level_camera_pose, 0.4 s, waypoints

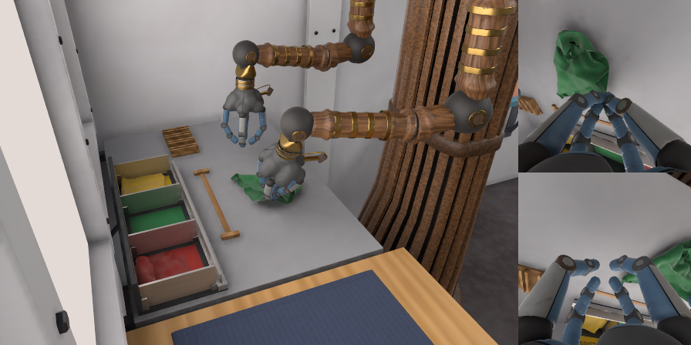R -66 701 1299, -7 100 -5, -6 -5 -100, 32, tips 0 -27 179, 26 0 179, 0 25 179, -26 0 179. L 24 728 1028, -20 92 33, 84 33 -43, 1, tips 0 8 182, 12 -2 181, 2 -13 181, -11 0 181. Base. Camera 794, -1 54 84, 100 2 0
R483675575493600495494495400032t500500500i500500500m500500500r500500500 L506682507480592533584533457001t500500500i500500500m500500500r500500500 B500500500

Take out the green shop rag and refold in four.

R478684547500600499523499403032 L506682507480592533584533457000t500481489i477501486m497523486r523500486
